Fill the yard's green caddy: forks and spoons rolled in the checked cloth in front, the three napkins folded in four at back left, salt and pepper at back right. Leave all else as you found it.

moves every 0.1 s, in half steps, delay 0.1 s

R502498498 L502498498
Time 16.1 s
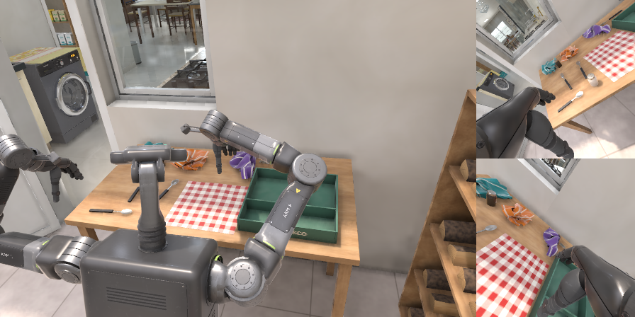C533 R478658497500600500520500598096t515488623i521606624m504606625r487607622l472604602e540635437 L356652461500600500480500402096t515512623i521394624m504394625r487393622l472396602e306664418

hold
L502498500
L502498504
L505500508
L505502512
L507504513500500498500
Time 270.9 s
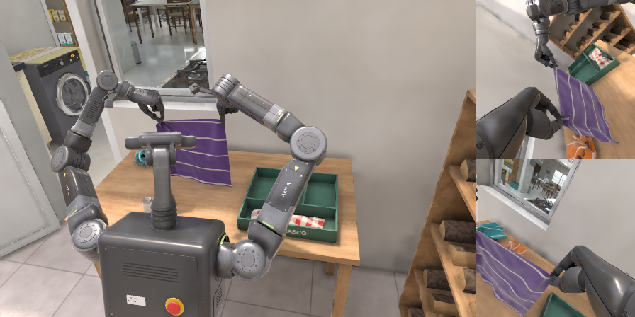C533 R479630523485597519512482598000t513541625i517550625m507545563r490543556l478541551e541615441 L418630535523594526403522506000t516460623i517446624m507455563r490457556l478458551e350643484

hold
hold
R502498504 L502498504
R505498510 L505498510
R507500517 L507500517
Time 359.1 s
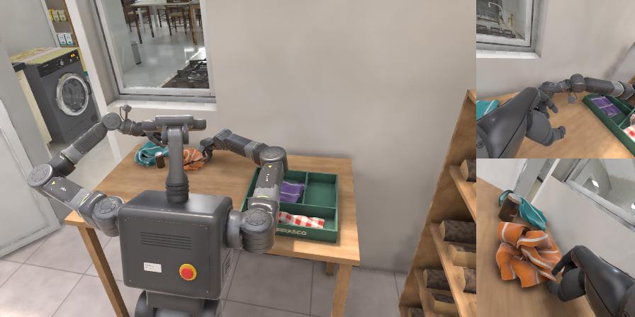C533 R449708587483596523443471577000t516535623i517556624m506543573r490540565l478539559e523663498 L418660541568564464453500411017t515476625i515430625m506457575r490460566l478461560e325660483

Rt501514495i502488495m500500497r500500497l501501497
Rm500500497r500500497
Rt501513495i502488495m500500497l500500498
Rm500500497r500500497l500500498
R500496500m500500497l500500498
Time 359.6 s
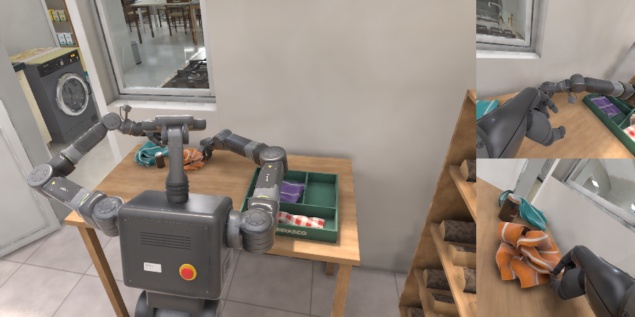C533 R449708587483596523443471577000t516540622i518552623m506544568r490540560l479540554e523663498 L418660541568564464453500411017t515476625i515430625m506457575r490460566l478461560e325660483

Rt501513495i501487494m500500497r500501497l500501498
Rt501514495m500500497l500501498
Rm500500497
Rm500501498r499501499l500501499
Ri503486494l500501499
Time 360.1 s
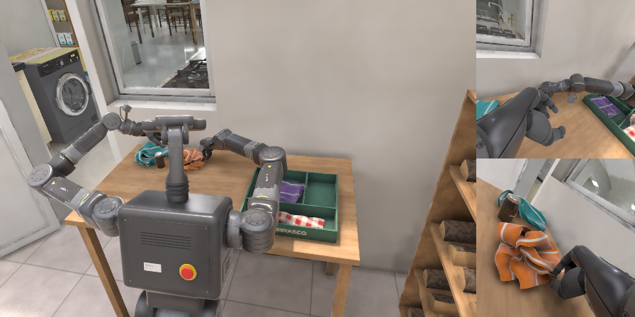C533 R449708587483596523443471577000t515540622i517552623m507544564r490541557l478541552e522663498 L418660541568564464453500411017t515476625i515430625m506457575r490460566l478461560e325660483

Rm500501499r500501499
Rr500501499
Rt501514495
Rr500501499
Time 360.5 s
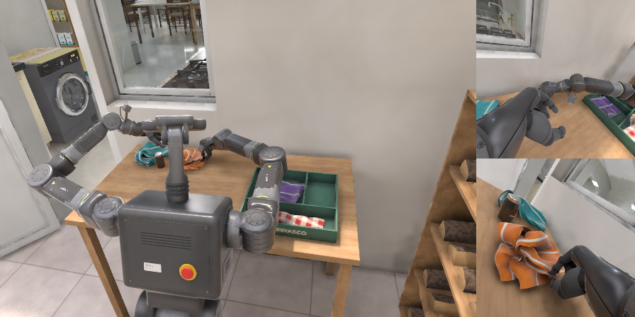C533 R449708587483596523443471577000t516541623i521550623m507545563r490543556l478542551e522663498 L418660541568564464453500411017t515476625i515430625m506457575r490460566l478461560e325660483

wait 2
R502488496t501514494
R503480494i498487494e500486500
R503470494
R503466494
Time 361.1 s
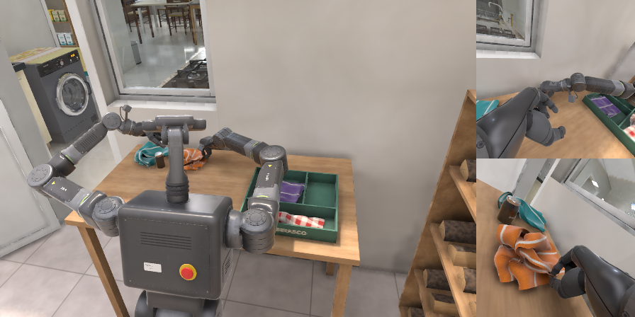C533 R449705586483596523443471577000t513541622i517550623m507545563r490543556l478542551e523661498 L418660541568564464453500411017t515476625i515430625m506457575r490460566l478461560e325660483

R505462494
R505458492t504515494
R507454489
R507450487
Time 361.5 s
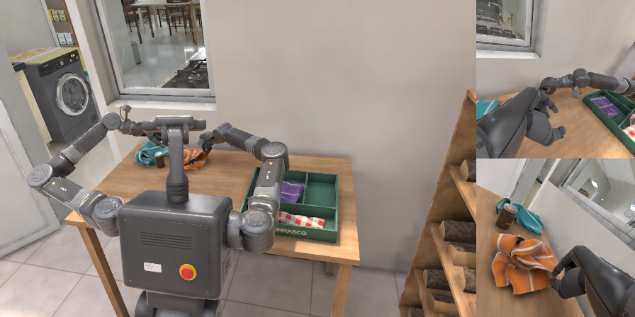C533 R450699586483596523443471577000t513541622i517550623m507545563r490543556l478542551e524659497 L418660541568564464453500411017t515476625i515430625m506457575r490460566l478461560e325660483

R509448487i502486494
R509444487
R509444485e505466492
R511442483500502500500i496489495e509466489
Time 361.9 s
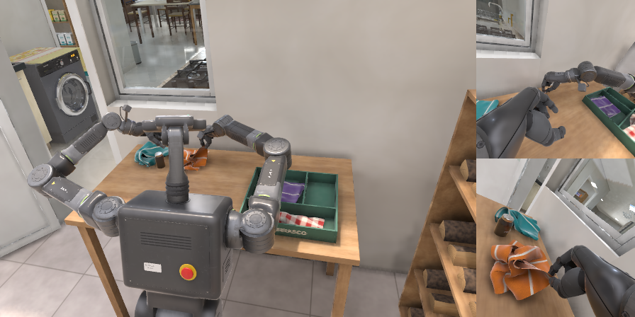C533 R451689584483596523443471577000t514544622i525546623m507545563r490543556l478542551e526654496 L418660541568564464453500411017t515476625i515430625m506457575r490460566l478461560e325660483

R512440481500506500500i495493496e507460489
R512438479500510502500t504506498
R512434479502512500500i496494497
R514434477502512500500i499491495
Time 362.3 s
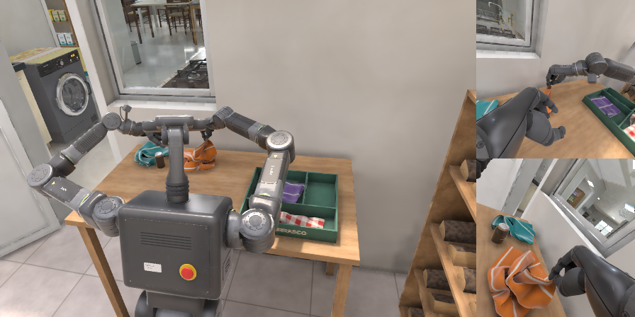C533 R453677580484596525448471580000t509551618i519545622m507545563r490543556l478542551e529644493 L418660541568564464453500412017t515476625i515430625m506457575r490460566l478461560e325660483

R514432477502512500500
R514432475500512500500
R516432475500512500500i499493496
R518432472500512500500e504458480
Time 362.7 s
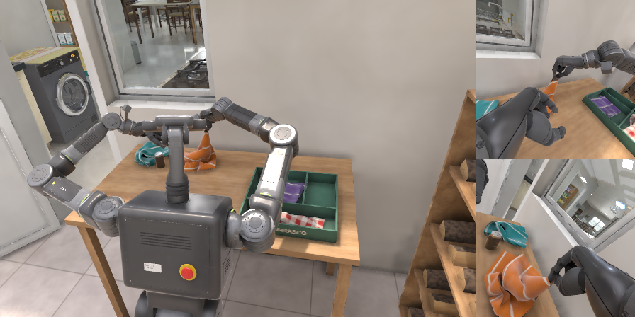C533 R455666577486595526453470583000t510551619i521543621m507545563r490543556l478542551e531638490 L418660541568564464453500412017t515476625i515430625m506457575r490460566l478461560e325660483

R518432470502512500500i499493497e506458477
R517432468502512500500e506458475
R518432470502514502500e504460476
R519432468500514502500t509506499
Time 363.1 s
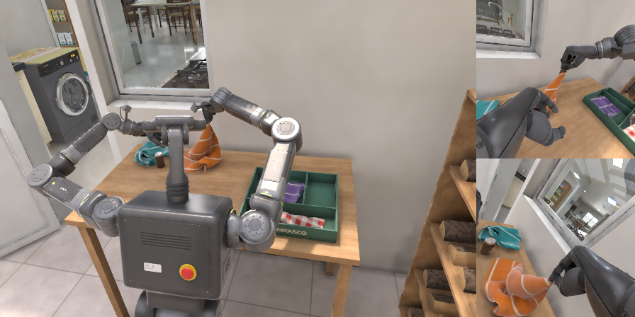C533 R459651571488595529462469587000t508551619i518543622m507545563r490543556l478542551e533628484 L418660541568564464453500412017t515476625i515430625m506457575r490460566l478461560e325660483

R519434468500514500500i502492496
R519434466500512500500t509506498
R519436466502512500500t509507498
R521438466502512500500i502492496
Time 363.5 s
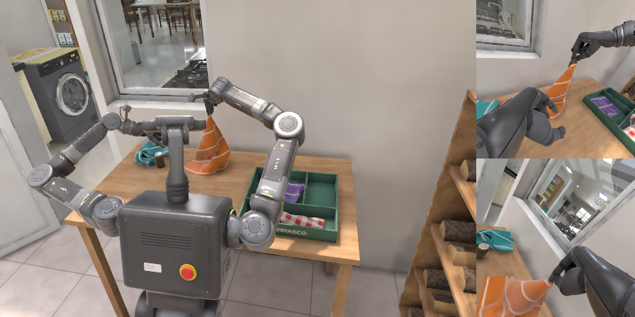C533 R462641566490595530469469590000t508551619i518543621m507545563r490543556l478542551e534623480 L418660541568564464453500412017t515476625i515430625m506457575r490460566l478461560e325660483

R521438466502512500500
R521440464500512500500e500466472
R521444464500512500500
R519446464500512500500
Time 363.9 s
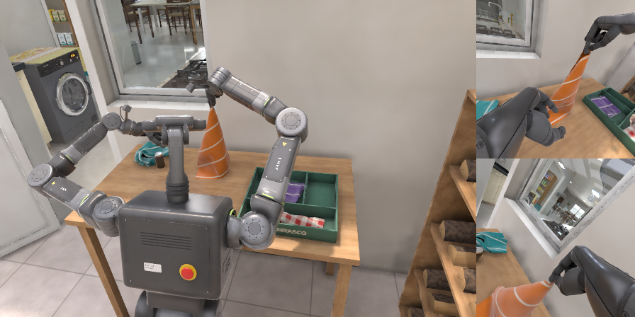C533 R466629560492595531476468592000t508551619i518542621m507545563r490543556l478542551e535617475 L418660541568564464453500412017t515476625i515430625m506457575r490460566l478461560e325660483

R521448464502512500500
R521450466502512500500
R519454466500510500500
R517456464500510500500
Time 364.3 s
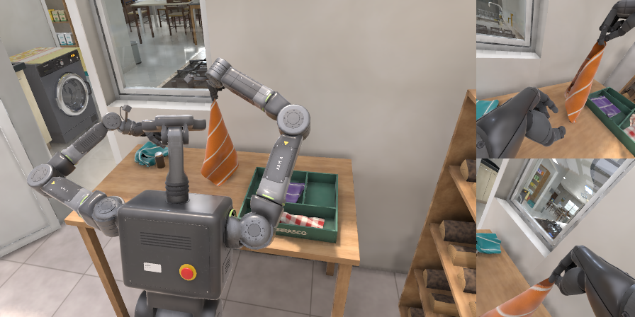C533 R470620554495594533483467593000t508551619i519541621m507545563r490543556l478542551e535612470 L418660541568564464453500411017t515476625i515430625m506457575r490460566l478461560e325660483

R517458466500508500500e503494490
R517460466502508500500e504502500
R520466470500508500500e504508504
R518470472500508500500e504502498
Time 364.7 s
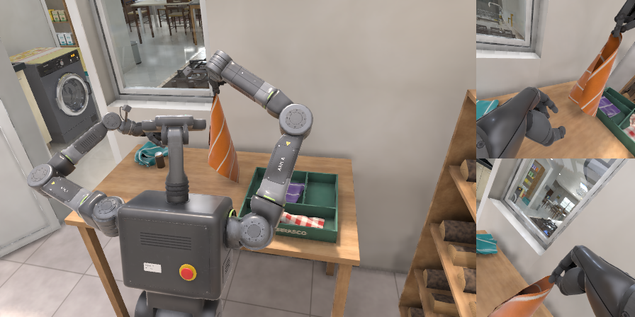C533 R473612548496594533488466593000t508551619i519540620m507545563r490543556l478542551e536610467 L418660541568564464453500411017t515476625i515430625m506457575r490460566l478461560e325660483

R516472473500508500500e502502500
R514474473502506500500e502502502
R512480475500506500500e502502502
R510484481500504500500
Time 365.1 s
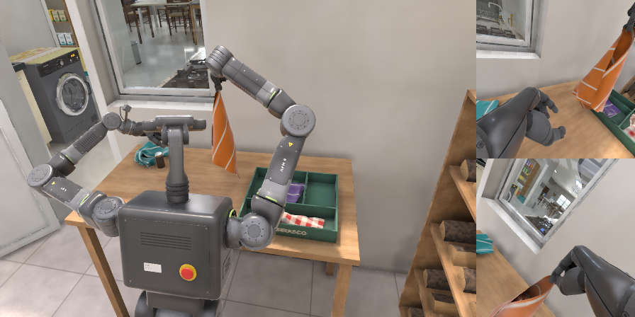C533 R476607542498594534493466594000t508551619i519540620m507545563r490543556l478542551e537610467 L418660541568564464453500411017t515476625i515430625m506457575r490460566l478461560e325660483

R507488487
hold
hold
hold
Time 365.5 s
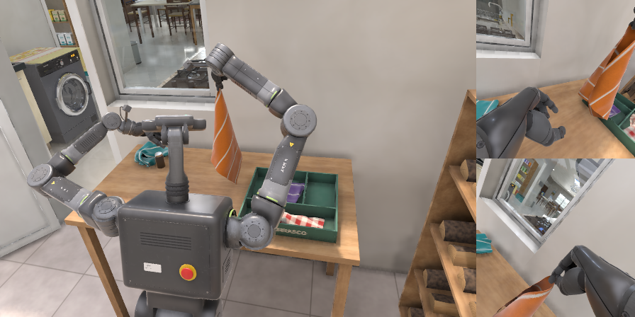C533 R477606541498594534494466594000t508551619i519539620m507545563r490543556l478542551e538610466 L418660541568564464453500411017t515476625i515430625m506457575r490460566l478461560e325660483

hold
hold
hold
hold
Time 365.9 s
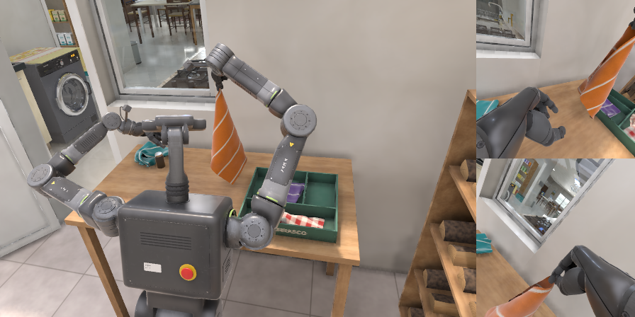C533 R477606541498594534494466594000t508551619i519539620m507545563r490543556l478542551e538610466 L418660541568564464453500411017t515476625i515430625m506457575r490460566l478461560e325660483

hold
hold
hold
hold
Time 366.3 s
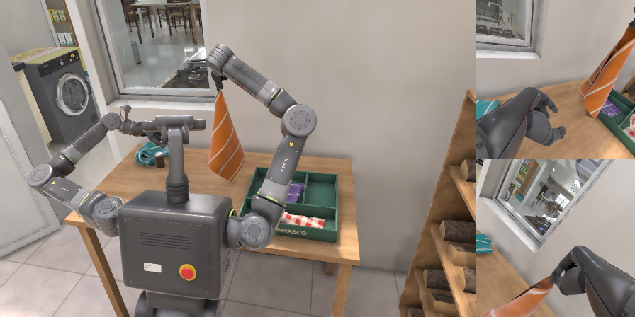C533 R477606541498594534494466594000t508551619i519539620m507545563r490543556l478542551e538610466 L418660541568564464453500411017t515476625i515430625m506457575r490460566l478461560e325660483

hold
hold
hold
hold
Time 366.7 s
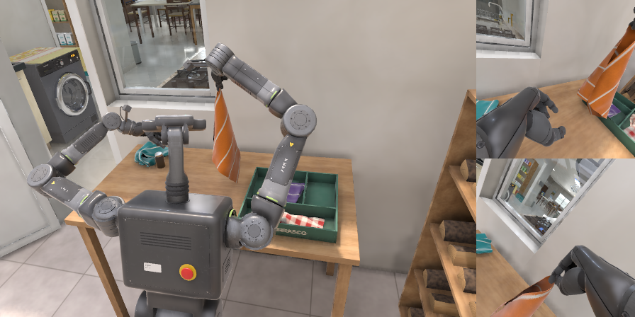C533 R477606541498594534494466594000t508551619i519539620m507545563r490543556l478542551e538610466 L418660541568564464453500411017t515476625i515430625m506457575r490460566l478461560e325660483

hold
hold
hold
hold
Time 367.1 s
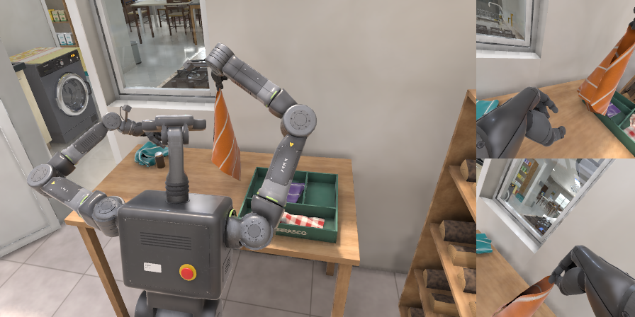C533 R477606541498594534494466594000t508551619i519539620m507545563r490543556l478542551e538610466 L418660541568564464453500411017t515476625i515430625m506457575r490460566l478461560e325660483

hold
hold
hold
hold
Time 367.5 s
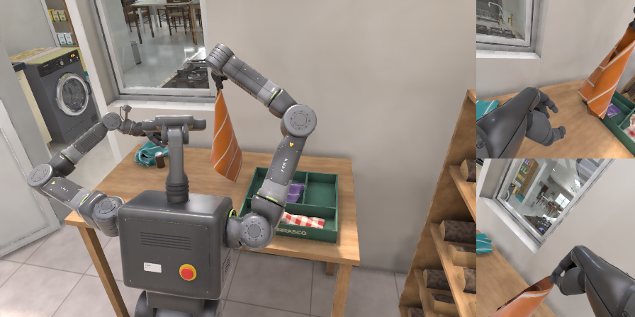C533 R477606541498594534494466594000t508551619i519539620m507545563r490543556l478542551e538610466 L418660541568564464453500411017t515476625i515430625m506457575r490460566l478461560e325660483

hold
hold
hold
hold
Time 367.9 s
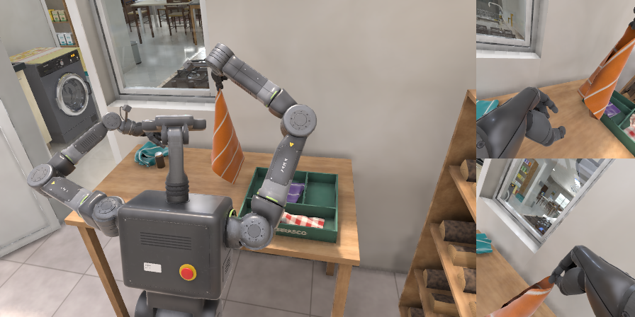C533 R477606541498594534494466594000t508551619i519539620m507545563r490543556l478542551e538610466 L418660541568564464453500411017t515476625i515430625m506457575r490460566l478461560e325660483

hold
hold
hold
hold
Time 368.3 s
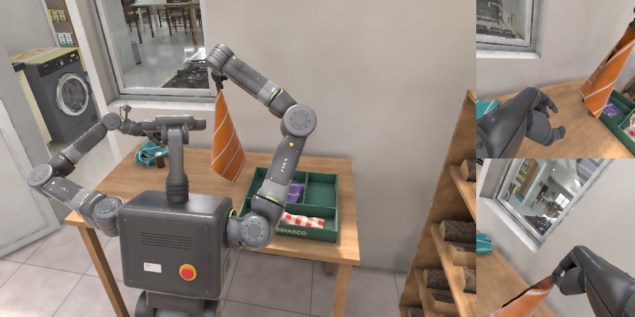C533 R477606541498594534494466594000t508551619i519539620m507545563r490543556l478542551e538610466 L418660541568564464453500411017t515476625i515430625m506457575r490460566l478461560e325660483

hold
hold
hold
hold
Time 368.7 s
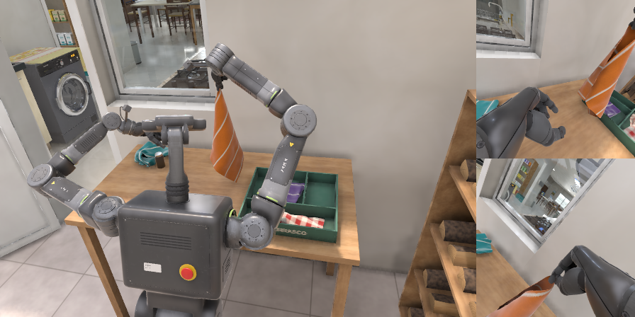C533 R477606541498594534494466594000t508551619i519539620m507545563r490543556l478542551e538610466 L418660541568564464453500411017t515476625i515430625m506457575r490460566l478461560e325660483

hold
hold
hold
hold
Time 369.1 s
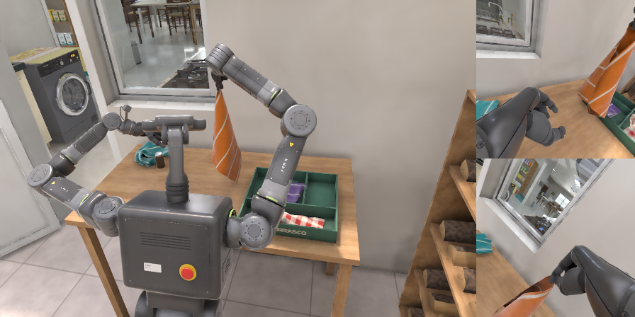C533 R477606541498594534494466594000t508551619i519539620m507545563r490543556l478542551e538610466 L418660541568564464453500411017t515476625i515430625m506457575r490460566l478461560e325660483

hold
hold
hold
hold
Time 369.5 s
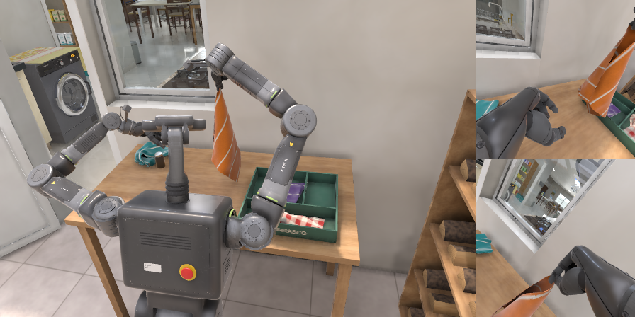C533 R477606541498594534494466594000t508551619i519539620m507545563r490543556l478542551e538610466 L418660541568564464453500411017t515476625i515430625m506457575r490460566l478461560e325660483

hold
hold
hold
hold
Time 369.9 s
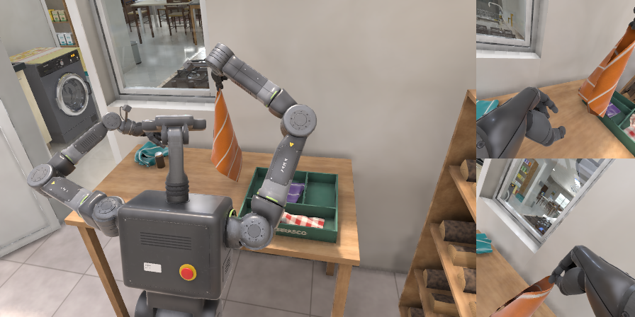C533 R477606541498594534494466594000t508551619i519539620m507545563r490543556l478542551e538610466 L418660541568564464453500411017t515476625i515430625m506457575r490460566l478461560e325660483

hold
hold
hold
hold
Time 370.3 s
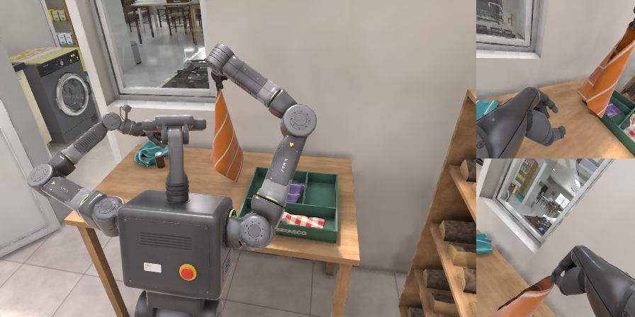C533 R477606541498594534494466594000t508551619i519539620m507545563r490543556l478542551e538610466 L418660541568564464453500411017t515476625i515430625m506457575r490460566l478461560e325660483

hold
hold
hold
hold
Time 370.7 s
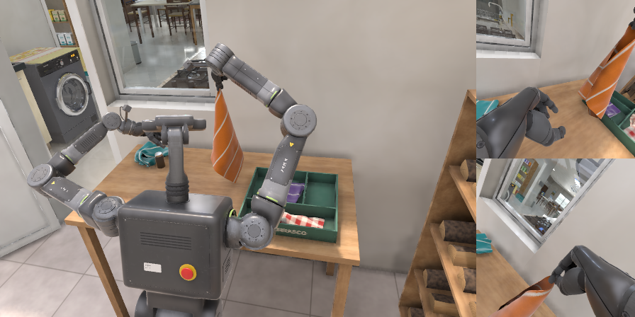C533 R477606541498594534494466594000t508551619i519539620m507545563r490543556l478542551e538610466 L418660541568564464453500411017t515476625i515430625m506457575r490460566l478461560e325660483

hold
hold
hold
hold
L508498497500494500500
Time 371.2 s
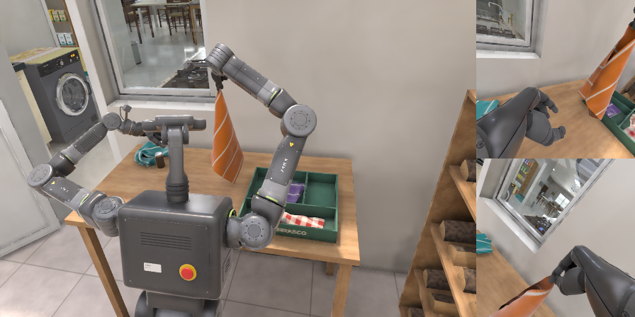C533 R477606541498594534494466594000t508551619i519539620m507545563r490543556l478542551e538610466 L418660541568564464453500411017t515476625i515430625m506457575r490460566l478461560e325660483

L514500497500490498500
L520502496500486498500
L522502498500482496500
L528502498500480496500
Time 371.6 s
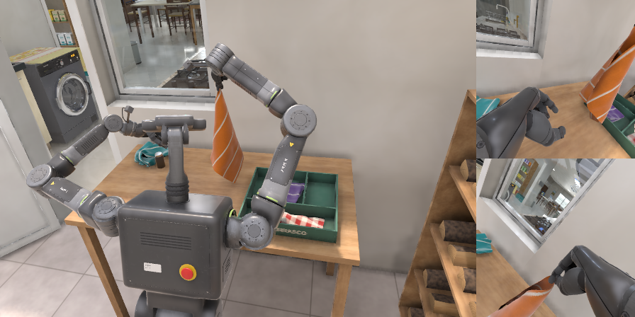C533 R477606541498594534494466594000t508551619i519539620m507545563r490543556l478542551e538610466 L420661541571563469459500409017t515476625i515430625m506457575r490460566l478461560e324660482

L530504497502476496500
L534506497502474496500
L536506497502472496500
L540504497499472494500
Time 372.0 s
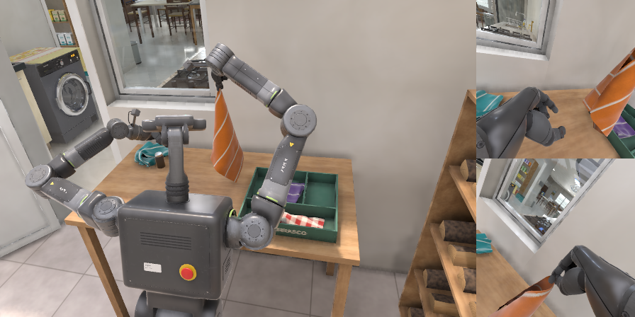C533 R477606541498594534494466594000t508551619i519539620m507545563r490543556l478542551e538610466 L427662542577561483477502403017t515476625i515430625m506457575r490460566l478461560e324660482

L542504496499470494500
L542506498499468494500e514482519
L542506498499468494500
L544506498499468494500
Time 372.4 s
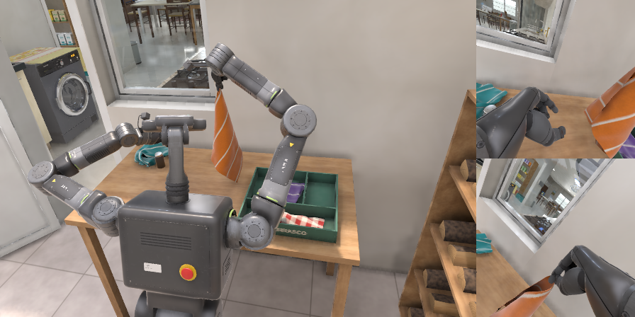C533 R477606541498594534494466594000t508551619i519539620m507545563r490543556l478542551e537610466 L435664542581558498497502400017t515476625i515430625m506457575r490460566l478461560e326657485

L544504498499468494500
L544504498501468494500
L542504500501468494500
L540504501501468494500
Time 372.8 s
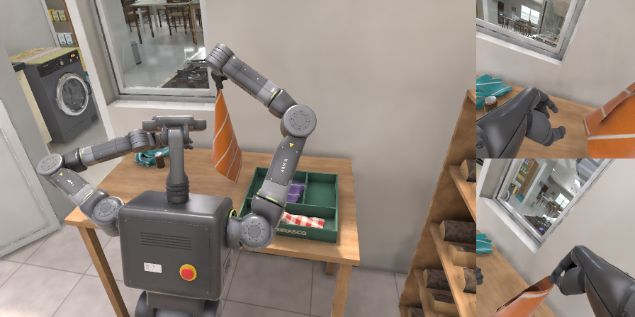C533 R477606541498594534494466594000t508551619i519539620m507545563r490543556l478542551e537610466 L443665543582555516518502402017t515476625i515430625m506457575r490460566l478461560e333654493

L540502501499470494500
L538502501499472494500
L536502501500476496500
L532504499500478496500e556482539
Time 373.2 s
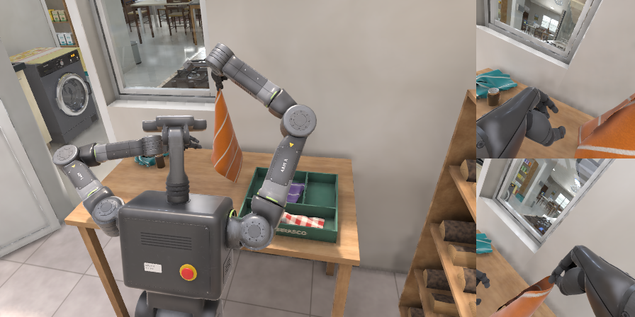C533 R477606541498594534494466594000t508551619i519539620m507545563r490543556l478542551e537610466 L450666545580552531536501407017t515476625i515430625m506457575r490460566l478461560e343652503

L528502500500480496500
L524500500502482498500
L518500498502486498500
hold
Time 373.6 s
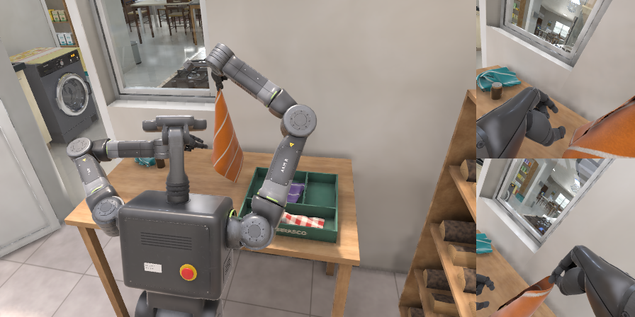C533 R477606541498594534494466594000t508551619i519539620m507545563r490543556l478542551e537610466 L454666545577550540546500411017t515476625i515430625m506457575r490460566l478461560e352649508

L504498498
L502498498
hold
hold
hold
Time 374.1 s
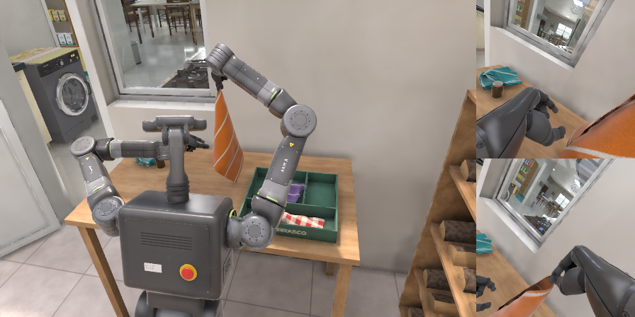C533 R477606541498594534494466594000t508551619i519539620m507545563r490543556l478542551e537610466 L455666545576550541547500412017t515476625i515430625m506457575r490460566l478461560e353649509

L500498498
hold
L500500498
hold
L500498498
hold
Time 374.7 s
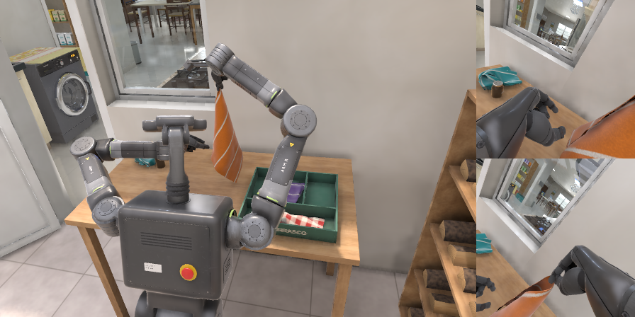C533 R477606541498594534494466594000t508551619i519539620m507545563r490543556l478542551e537610466 L455667545576550541547500412017t515476625i515430625m506457575r490460566l478461560e353649509

hold
L507494493
L513490487
L523484482
L526484478
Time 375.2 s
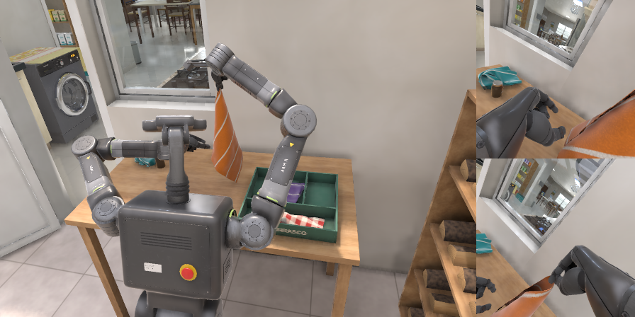C533 R477606541498594534494466594000t508551619i519539620m507545563r490543556l478542551e537610466 L457665544576550541547500412017t515476625i515430625m506457575r490460566l478461560e355648510

L530484477
L532488477e539476511
L531490483e537478509
L525494488e529490510
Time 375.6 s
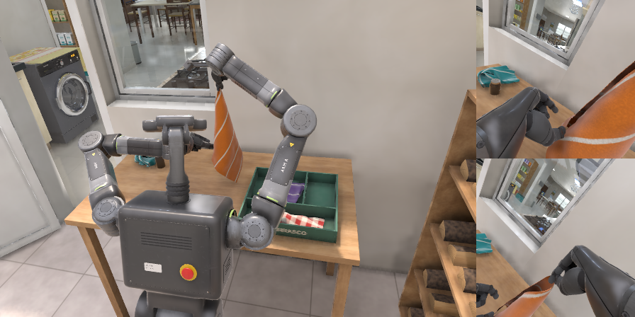C533 R477606541498594534494466594000t508551619i519539620m507545563r490543556l478542551e537610466 L462663540576550541547500412017t515476625i515430625m506457575r490460566l478461560e361645512

L520498496e523498508
L517500507e517506509
L515500517e513506507
L512504521e508508505
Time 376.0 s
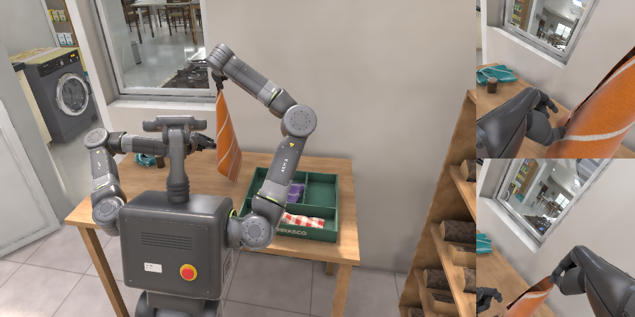C533 R477606541498594534494466594000t508551619i519539620m507545563r490543556l478542551e537610466 L466663541576550541547500412017t515476625i515430625m506457575r490460566l478461560e365644513

L510506521
L505508518
L501514508
L498518502
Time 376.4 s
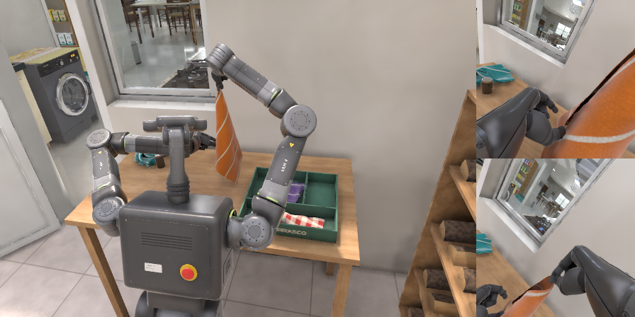C533 R477606541498594534494466594000t508551619i519539620m507545563r490543556l478542551e537610466 L467666545576550541547500412017t515476625i515430625m506457575r490460566l478461560e366646515

L496526500e501530506
L496532500e501546510
L496532498e501550510
L498526498e501542508
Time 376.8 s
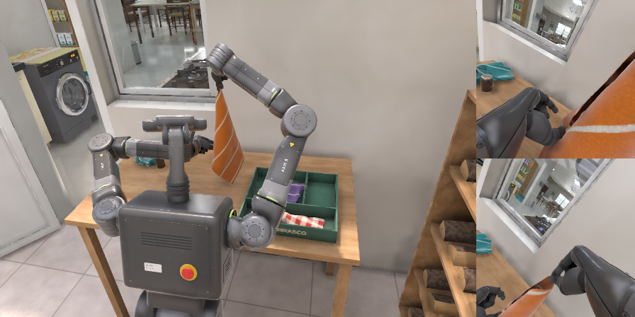C533 R477606541498594534494466594000t508551619i519539620m507545563r490543556l478542551e537610466 L467671545576550541547500412017t515476625i515430625m506457575r490460566l478461560e366653516

L498512498e500524504
hold
hold
hold
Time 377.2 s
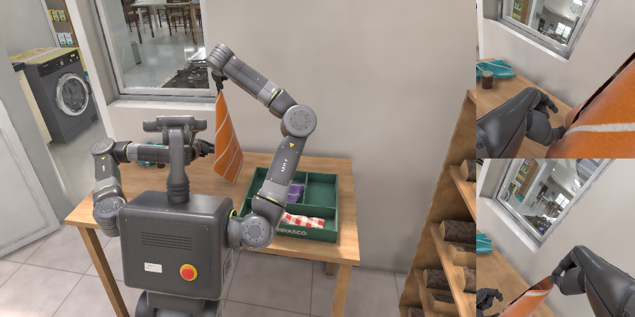C533 R477606541498594534494466594000t508551619i519539620m507545563r490543556l478542551e537610466 L466673545576550541547500412017t515476625i515430625m506457575r490460566l478461560e366655517

hold
hold
hold
hold
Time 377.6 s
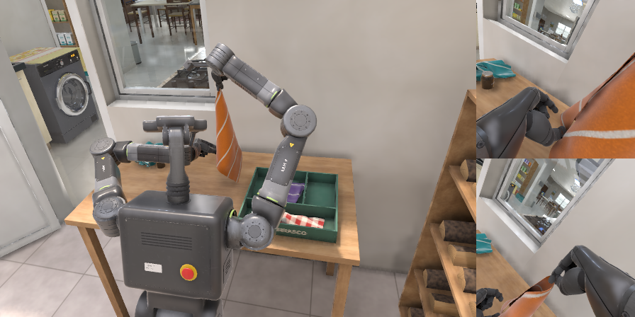C533 R477606541498594534494466594000t508551619i519539620m507545563r490543556l478542551e537610466 L466673545576550541547500412017t515476625i515430625m506457575r490460566l478461560e366655517

L490494501
L476488502
L464478503
L460468503
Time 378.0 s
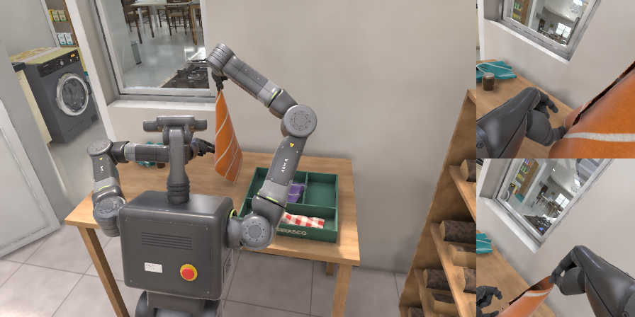C533 R477606541498594534494466594000t508551619i519539620m507545563r490543556l478542551e537610466 L464672546576550541547500412017t515476625i515430625m506457575r490460566l478461560e364655516

L464454503
L468442503e470476478
L478432500e478462480
L484426497e487462483
